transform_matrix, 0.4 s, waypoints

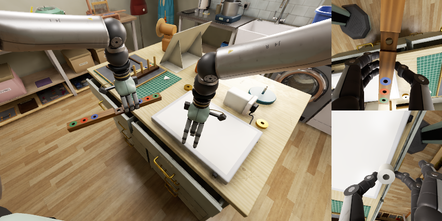R 520 -58 175, 0 0 -100, -97 26 1, 32, tips 0 -27 145, 23 78 144, 0 23 146, -23 78 144. L 572 239 224, 0 -1 -100, 81 58 -1, 29, tips 0 24 144, 23 -22 146, 0 -22 146, -23 -22 146. Base. Head 8 46. Camera 135 12 672, 68 10 -72, 14 -99 0
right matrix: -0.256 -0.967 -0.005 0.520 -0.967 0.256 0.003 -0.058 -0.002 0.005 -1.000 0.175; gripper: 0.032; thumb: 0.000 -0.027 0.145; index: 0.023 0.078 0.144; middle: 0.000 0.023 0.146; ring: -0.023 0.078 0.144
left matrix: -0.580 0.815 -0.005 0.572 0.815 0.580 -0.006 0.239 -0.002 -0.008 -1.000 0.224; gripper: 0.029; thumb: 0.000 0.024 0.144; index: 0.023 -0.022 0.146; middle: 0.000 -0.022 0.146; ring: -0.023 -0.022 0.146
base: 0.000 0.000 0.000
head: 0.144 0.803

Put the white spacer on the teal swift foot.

right matrix: -0.256 -0.967 -0.005 0.520 -0.967 0.256 0.003 -0.058 -0.002 0.006 -1.000 0.175; gripper: 0.018; thumb: 0.000 -0.011 0.140; index: 0.023 0.079 0.144; middle: 0.000 -0.001 0.137; ring: -0.023 0.079 0.144
left matrix: -0.580 0.815 -0.007 0.572 0.815 0.580 -0.004 0.239 0.000 -0.008 -1.000 0.224; gripper: 0.014; thumb: 0.000 -0.006 0.130; index: 0.023 -0.004 0.139; middle: 0.000 -0.005 0.140; ring: -0.023 -0.006 0.140
base: -0.045 -0.112 0.091
